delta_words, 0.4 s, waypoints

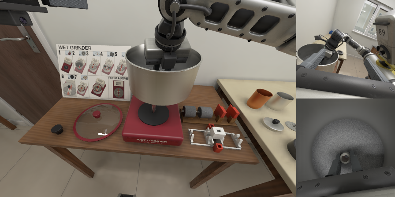R 43 191 330, -5 94 34, 99 0 13, 24. L -141 -4 231, 99 7 -11, -10 -12 -99, 110. Base. Head 4 42. Camera 447, 0 67 74, 100 0 0

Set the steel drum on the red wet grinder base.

R left 18 down 23 near 9 tipaway 0 close 23 L near 1 tipaway 0 B500500500 E497500
